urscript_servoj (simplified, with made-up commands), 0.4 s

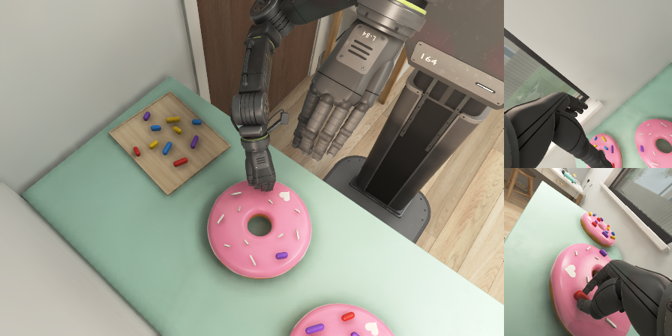R joints 10 52 -27 111 64 -58 -24, 439 -220 867, 0 0 -100, 60 80 0, 2, tips 13 29 104, 14 49 105, 6 38 53, -8 35 47, -18 34 43. L joints 147 -4 -120 72 120 -69 65, 515 -90 1325, 0 0 -100, -100 0 0, 81, tips 13 10 103, 18 -89 104, 3 -90 105, -11 -90 102, -24 -88 86. Torso joints 785. Base. Camera 783 14 1683, -38 -31 -87, -63 77 1
right: servoj([0.1779, 0.9029, -0.4697, 1.9342, 1.1255, -1.0061, -0.4238])
right: rq_move(247)
right: set_thumb([0.013, 0.029, 0.104])
right: set_index([0.014, 0.049, 0.105])
right: set_middle([0.006, 0.038, 0.053])
right: set_ring([-0.008, 0.035, 0.047])
right: set_little([-0.018, 0.034, 0.043])
left: servoj([2.5617, -0.0644, -2.0895, 1.2646, 2.0967, -1.2018, 1.1367])
left: rq_move(0)
left: set_thumb([0.013, 0.010, 0.103])
left: set_index([0.018, -0.089, 0.104])
left: set_middle([0.003, -0.090, 0.105])
left: set_ring([-0.011, -0.090, 0.102])
left: set_little([-0.024, -0.088, 0.086])
set_torso([0.785])
set_base([0.000, 0.000, 0.0000])

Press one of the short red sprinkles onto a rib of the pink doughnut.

right: servoj([0.1741, 0.8904, -0.4794, 1.9081, 1.1207, -0.9899, -0.4438])
right: rq_move(255)
right: set_thumb([0.016, 0.051, 0.095])
right: set_index([0.017, 0.028, 0.095])
right: set_ring([-0.008, 0.036, 0.047])
right: set_little([-0.018, 0.035, 0.043])
left: servoj([2.5585, -0.0666, -2.0902, 1.2595, 2.0967, -1.2024, 1.1340])
